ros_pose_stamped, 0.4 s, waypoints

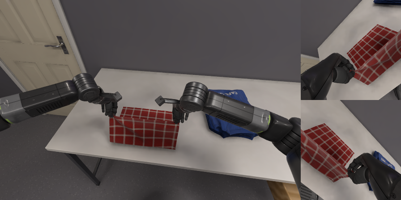R 432 -138 986, -21 1 -98, 98 -4 -21, 0, tips 16 48 121, 21 58 125, 4 56 124, -12 53 122, -28 55 109. L 487 154 985, -20 6 -98, -93 31 21, 0, tips 17 -46 122, 22 -55 126, 4 -47 125, -12 -47 122, -28 -49 110. Base. Head -3 45. Camera 74 -4 1486, 71 -4 -70, -5 -100 0
right_pose: {position: {x: 0.4320, y: -0.1385, z: 0.9856}, orientation: {x: -0.716, y: -0.690, z: 0.073, w: 0.076}}
right_gripper: {position: 0.0000}
right_thumb: {thumb_x: 0.0157, thumb_y: 0.0475, thumb_z: 0.1208}
right_index: {index_x: 0.0205, index_y: 0.0580, index_z: 0.1247}
right_middle: {middle_x: 0.0038, middle_y: 0.0559, middle_z: 0.1239}
right_ring: {ring_x: -0.0122, ring_y: 0.0534, ring_z: 0.1215}
right_little: {little_x: -0.0276, little_y: 0.0553, little_z: 0.1094}
left_pose: {position: {x: 0.4874, y: 0.1545, z: 0.9850}, orientation: {x: 0.583, y: -0.806, z: -0.085, w: 0.061}}
left_gripper: {position: 0.0000}
left_thumb: {thumb_x: 0.0172, thumb_y: -0.0455, thumb_z: 0.1223}
left_index: {index_x: 0.0220, index_y: -0.0551, index_z: 0.1256}
left_middle: {middle_x: 0.0044, middle_y: -0.0472, middle_z: 0.1246}
left_ring: {ring_x: -0.0123, ring_y: -0.0474, ring_z: 0.1219}
left_little: {little_x: -0.0275, little_y: -0.0494, little_z: 0.1095}
base: {forward: 0.0000, left: 0.0000, turn_left: 0.000}
head: {pan: -0.051, tilt: 0.780}

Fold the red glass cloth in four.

right_pose: {position: {x: 0.4708, y: -0.1456, z: 0.9519}, orientation: {x: -0.717, y: -0.689, z: 0.072, w: 0.075}}
right_thumb: {thumb_x: 0.0169, thumb_y: 0.0541, thumb_z: 0.1183}
right_index: {index_x: 0.0204, index_y: 0.0501, index_z: 0.1215}
right_middle: {middle_x: 0.0040, middle_y: 0.0544, middle_z: 0.1230}
left_pose: {position: {x: 0.5262, y: 0.1475, z: 0.9517}, orientation: {x: 0.583, y: -0.806, z: -0.083, w: 0.060}}
left_thumb: {thumb_x: 0.0175, thumb_y: -0.0567, thumb_z: 0.1167}
left_index: {index_x: 0.0203, index_y: -0.0449, index_z: 0.1216}
left_middle: {middle_x: 0.0044, middle_y: -0.0428, middle_z: 0.1221}
